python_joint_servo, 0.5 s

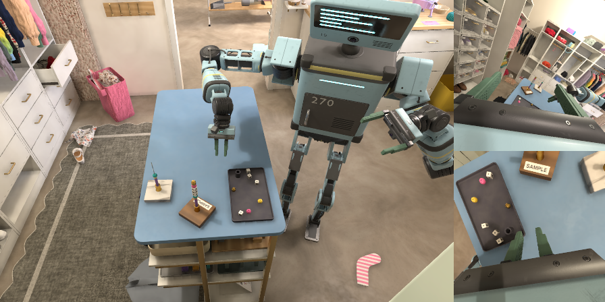R joints 73 89 -69 124 -106 62 25, 400 -413 132, 36 9 -93, 23 -97 0, 26. L joints 55 33 -11 135 -114 63 25, 445 118 430, 60 -80 -7, -76 -59 27, 110. Torso joints 491. Base. Camera 1242 -81 1046, -67 -24 -71, -34 94 -1
right.servo_j([1.266, 1.553, -1.207, 2.168, -1.841, 1.074, 0.436])
right.gripper.move(0.026)
left.servo_j([0.952, 0.581, -0.198, 2.355, -1.992, 1.096, 0.442])
left.gripper.move(0.110)
torso.move(0.491)
base.move(0.000, 0.000, 0.000)

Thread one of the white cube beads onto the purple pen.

right.servo_j([1.154, 1.448, -1.270, 2.304, -2.023, 1.005, 0.400])
